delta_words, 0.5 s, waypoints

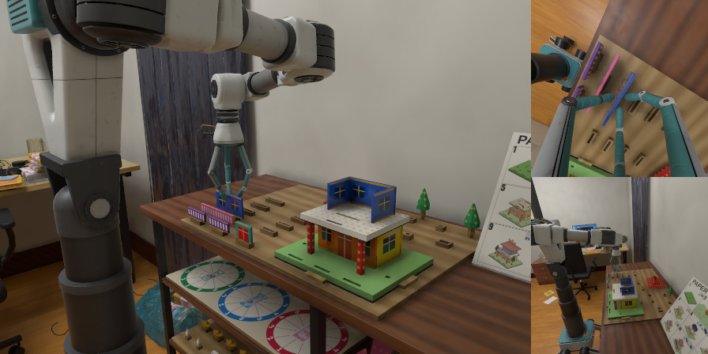R -111 354 1132, -2 100 -3, 75 4 66, 22, tips 0 -17 200, 16 9 199, -15 9 200. Base. Camera 432, -1 26 97, 100 4 0

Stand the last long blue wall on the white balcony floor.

R down 8 tipaway 0 close 8t500505500i496498500m504497500 B500500500
